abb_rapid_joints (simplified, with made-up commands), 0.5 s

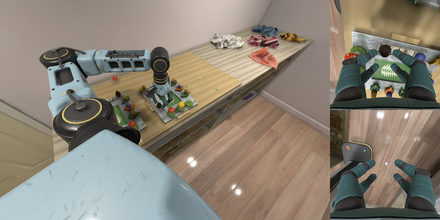R joints 101 105 -89 132 -84 100 -74, 308 -398 970, 0 0 -100, 19 -98 0, 40, tips 18 -28 131, 19 28 131, -19 28 131, -19 -28 131. L joints 80 90 -81 131 90 -90 -46, 346 332 918, 0 0 -100, -4 100 0, 32, tips 19 24 131, 19 -24 131, -19 -22 131, -19 22 131. Torso joints 652. Base. Head 46 53. Camera 103 53 1343, 41 43 -80, 72 -69 0
T_ROB_R: MoveAbsJ [101.0,105.1,-88.9,131.5,-84.4,100.4,-73.8], v10, fine, tool0;
T_ROB_R: g_MoveTo 39.9;
T_ROB_R: Set_thumb [18.3,-28.0,131.0];
T_ROB_R: Set_index [18.6,28.1,130.7];
T_ROB_R: Set_middle [-18.6,28.3,131.0];
T_ROB_R: Set_ring [-18.6,-28.3,131.0];
T_ROB_L: MoveAbsJ [80.5,90.2,-80.7,131.5,89.7,-89.8,-46.3], v10, fine, tool0;
T_ROB_L: g_MoveTo 31.8;
T_ROB_L: Set_thumb [18.7,23.8,131.1];
T_ROB_L: Set_index [18.6,-24.2,131.1];
T_ROB_L: Set_middle [-18.6,-21.9,131.0];
T_ROB_L: Set_ring [-18.6,21.9,130.8];
Set_torso [651.5];
Set_base [0.0,0.0,0.0];
Set_head [46.0,53.2];

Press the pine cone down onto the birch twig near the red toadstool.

T_ROB_R: MoveAbsJ [100.9,105.0,-88.9,131.5,-84.4,100.4,-73.8], v10, fine, tool0;
T_ROB_R: g_MoveTo 40.0;
T_ROB_R: Set_thumb [18.3,-27.8,131.1];
T_ROB_R: Set_index [18.6,28.2,130.6];
T_ROB_R: Set_middle [-18.6,28.4,130.9];
T_ROB_R: Set_ring [-18.6,-28.4,130.9];
T_ROB_L: MoveAbsJ [82.2,90.2,-78.3,131.4,92.4,-92.8,-46.3], v40, fine, tool0;
T_ROB_L: g_MoveTo 14.4;
T_ROB_L: Set_thumb [18.7,14.3,131.1];
T_ROB_L: Set_index [18.6,-15.0,131.2];
T_ROB_L: Set_middle [-18.6,-13.3,131.4];
T_ROB_L: Set_ring [-18.6,13.6,131.1];
Set_base [0.1,0.0,0.0];
